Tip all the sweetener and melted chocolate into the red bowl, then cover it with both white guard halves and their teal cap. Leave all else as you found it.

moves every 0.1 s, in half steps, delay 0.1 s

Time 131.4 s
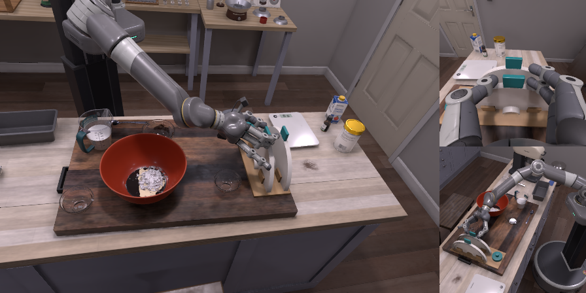C546 R560662427592535517518501402056t500459676i530538678m500538678r470625657e419596461

Rt500505500i500495500m500495500
Rt500505500i500495500m500495500
Rt500506500i500495500m500495500
Rt500506500i500495500m500495500
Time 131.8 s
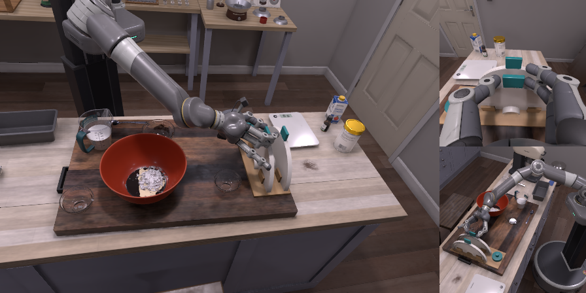C546 R560662427592535517518501402045t500464676i530533678m500533678r470625657e419596461

Rt500506500i500495500m500495500
Rt500500499i500495500m500500499
Ri500495500m500500499
Ri500495500
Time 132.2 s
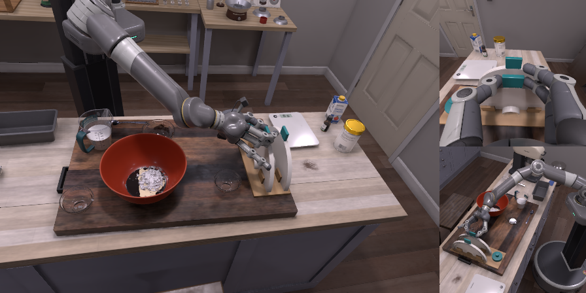C546 R560662427592535517518501402042t500467676i530527678m500532678r470625657e419596461

Ri500495500
Ri500495500m500501500
Ri500495500
Ri500495500
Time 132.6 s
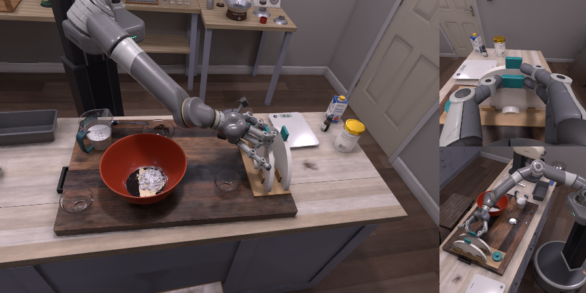C546 R560662427592535517518501402043t500466675i530521678m500532678r470625657e419596461

Rt500499500i500495500
Ri500495500
Ri500495500
Ri500495500
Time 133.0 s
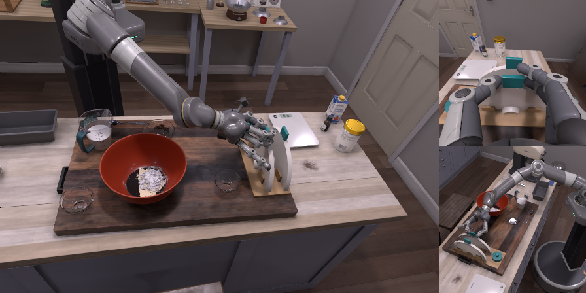C546 R560662427592535517518501402044t500466675i530515678m500533678r470625657e419596461

Ri500495500
Ri500495500
Ri500495500
Rt500506499i500496498m500495499r500498502
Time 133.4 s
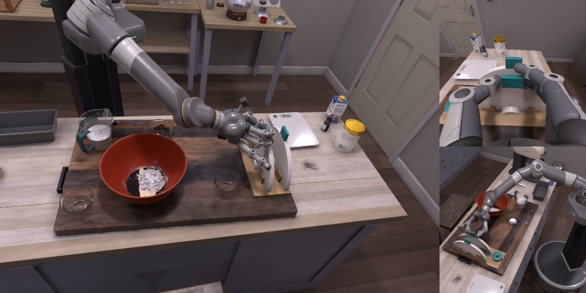C546 R560662427592535517518501402044t500465675i530510678m500533678r470625657e419596461

Rt500500501i500499500m500500501r500500501
Rt500504500i500499500m500496500
Rt500506499i500495499m500495499r500498501
Rt500515496i500488495m500488497r500495504
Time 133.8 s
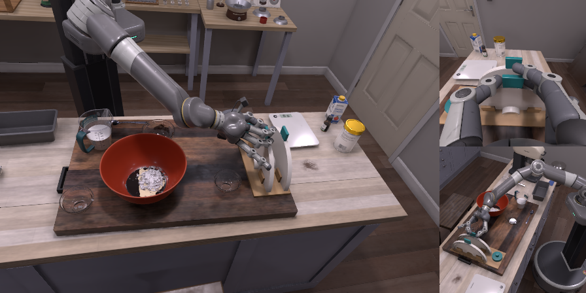C546 R560662427592535517518501402041t500467676i530507678m500532678r470624658e419596461

Rt500522493i500484492m500482495r500493506
Rt500520493r500493505
Rt500520493i500491496m500478494r500494504
Ri500496499r500495504
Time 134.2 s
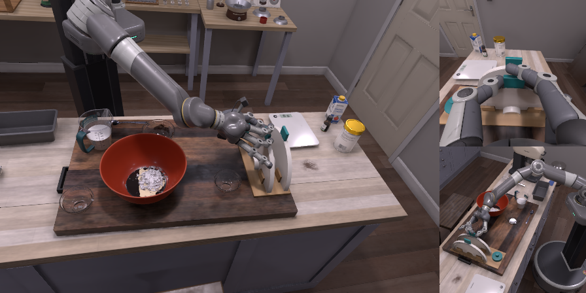C546 R560662427592535517518501402038t500472675i530492671m500533678r470613666e419596461

Rm500476493r500492505
Rr500492505
Rt500519493i500499500r500495503
R500498500r500495502
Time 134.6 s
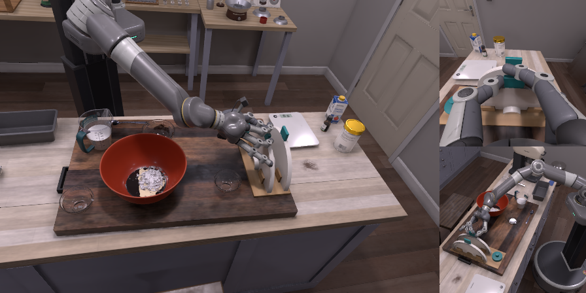C546 R560662427592535517518500402038t500472675i530489670m500533678r470605672e419596461

R500496500
R500488500m500475493r500496502
R498476500r500494503
R496464501
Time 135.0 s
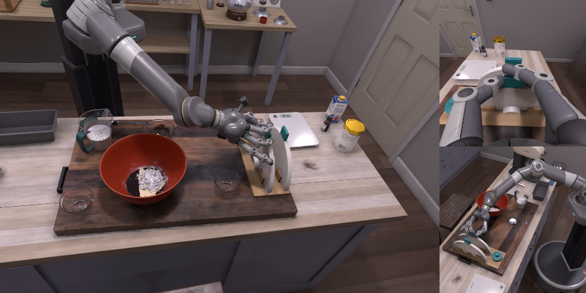C546 R560661427592535517518501402038t500472675i530488670m500533678r470601674e419594461

R487450503499498504500
R478436505498496510500
R463430507496494517500
R450430512493494527500
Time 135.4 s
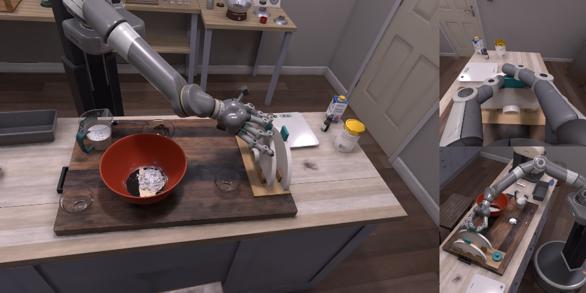C546 R556649427590539517519500402038t500473675i530488670m500534679r470596676e417580466

R434434514493492535500
R424440516492492541500
R420450513490492547500
R419460510490492549500
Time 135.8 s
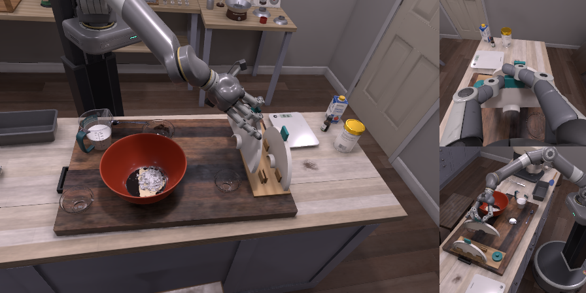C546 R541636430576563518523500403038t500473674i530488670m500534679r470596676e419557480

R422470507487492550500
R427478502487490550500
R433486495487490550500
R438496491485492550500
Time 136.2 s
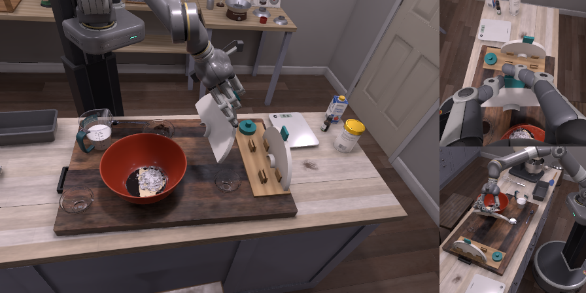C546 R523630431548586515529500404037t500473674i530488670m500534679r470596676e424549491

R446506486485492550500t500517494m500473492r500499500
R453514482483492549500
R459524475483492549500
R463532468483492549500
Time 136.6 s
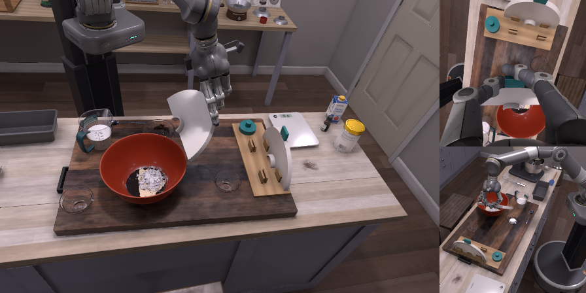C546 R511632427515599505534500406037t500473674i530488670m500534679r470595676e435552494

R468544463483492549500
R473554460482492545500
R478562457484494537500
R479564460488494530500
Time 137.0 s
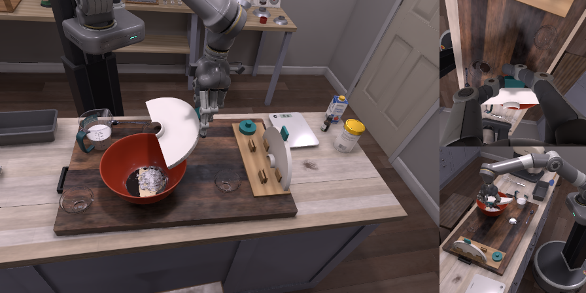C546 R504642418482598493539500408037t500473674i530488670m500534679r470595676e448565493

R482562465493496521500
R488552472495498513500
R492534482
R496518491
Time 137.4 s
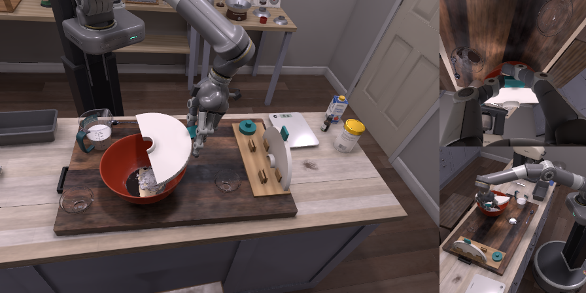C546 R500654411469594488540501409037t500473674i530488670m500534679r470595676e453575490

R497508495
R498502500498500501500
hold
hold
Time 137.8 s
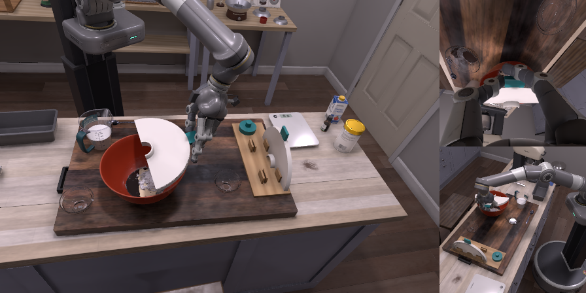C546 R500656410469594487540501409037t500473674i530488670m500534679r470595676e453575490

hold
R500508500498500500500
R500516500496500499500
R501528502494500499500
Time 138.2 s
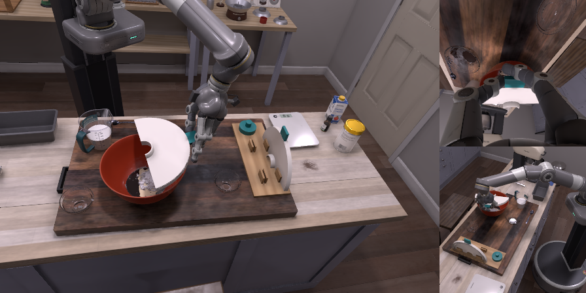C546 R500657410469594486540499409037t500473674i530488670m500534679r470595676e453575490

R501538502495502497500e492492498
R500542502495502497500
R498538501
R500536502t500517495m500472491
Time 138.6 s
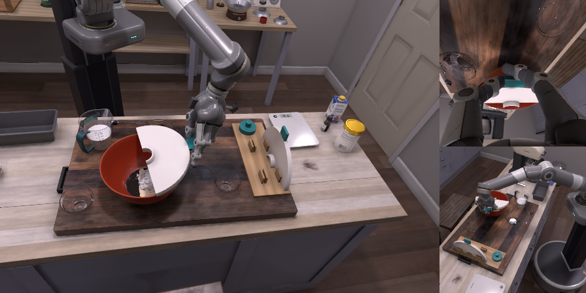C546 R499665410470594483539495408037t500473674i530488670m500534679r470595676e452574490

R502532500
R500530500
R500522500
R500514502
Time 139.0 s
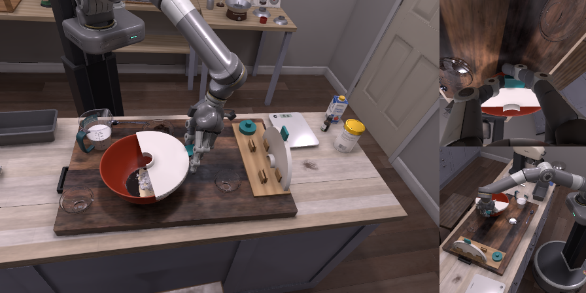C546 R500672411471594483539495408038t500473675i530488670m500534679r470595676e453577489

R500508502
hold
hold
R500498500t500513496m500478494
